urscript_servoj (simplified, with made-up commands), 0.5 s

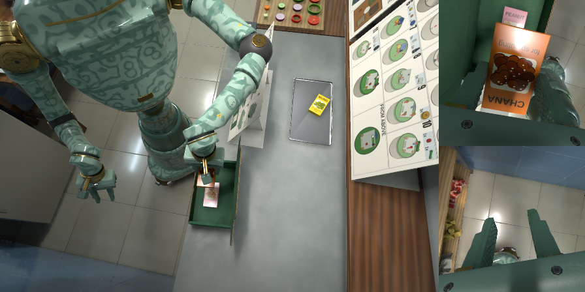R joints 3 15 -12 123 39 -128 73, 393 -288 123, 36 -28 -89, -28 -94 18, 38. L joints 83 23 -88 87 107 -98 60, 505 78 228, 11 -7 -99, -55 -83 0, 55. Torso joints 467. Base. Camera 728 41 975, -35 14 -93, 46 88 -4
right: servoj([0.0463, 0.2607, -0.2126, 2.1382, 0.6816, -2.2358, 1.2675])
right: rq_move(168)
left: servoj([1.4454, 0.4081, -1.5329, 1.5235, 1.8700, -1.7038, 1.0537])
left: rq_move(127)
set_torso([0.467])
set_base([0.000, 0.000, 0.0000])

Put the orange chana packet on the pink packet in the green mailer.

right: servoj([0.0458, 0.2611, -0.2126, 2.1384, 0.6817, -2.2349, 1.2673])
left: servoj([1.2279, 0.2355, -1.5319, 1.1467, 1.6160, -1.4707, 0.7917])
left: rq_move(146)
set_base([0.000, 0.000, -0.0002])
